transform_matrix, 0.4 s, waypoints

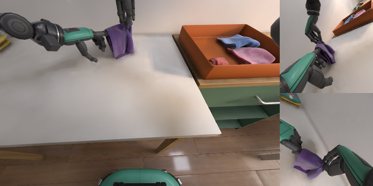R 722 57 920, 8 6 -100, 78 62 10, 3, tips 15 38 124, 23 55 126, 4 57 125, -13 49 122, -27 50 110. L 623 168 844, 26 -23 -94, -71 61 -35, 75, tips 15 -19 124, 27 -144 97, 4 -74 125, -13 -75 122, -28 -77 109. Base. Head 0 32. Camera 247 0 1084, 59 0 -81, 0 -100 0
right matrix: -0.622 0.779 0.079 0.722 0.783 0.619 0.060 0.057 -0.002 0.099 -0.995 0.920; gripper: 0.003; thumb: 0.015 0.038 0.124; index: 0.023 0.055 0.126; middle: 0.004 0.057 0.125; ring: -0.013 0.049 0.122; little: -0.027 0.050 0.110
left matrix: -0.651 -0.713 0.260 0.623 -0.759 0.608 -0.232 0.168 0.007 -0.349 -0.937 0.844; gripper: 0.075; thumb: 0.015 -0.019 0.124; index: 0.027 -0.144 0.097; middle: 0.004 -0.074 0.125; ring: -0.013 -0.075 0.122; little: -0.028 -0.077 0.109
base: 0.000 0.000 0.000
head: -0.001 0.559

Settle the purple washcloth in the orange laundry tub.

right matrix: -0.622 0.779 0.080 0.722 0.783 0.619 0.061 0.057 -0.002 0.100 -0.995 0.916; gripper: 0.000; thumb: 0.019 0.072 0.107; index: 0.019 0.033 0.116; middle: 0.005 0.046 0.120; little: -0.027 0.051 0.110
left matrix: -0.650 -0.716 0.255 0.623 -0.760 0.608 -0.232 0.168 0.011 -0.345 -0.939 0.840; gripper: 0.074; index: 0.027 -0.143 0.097; little: -0.028 -0.076 0.109
head: 0.007 0.558
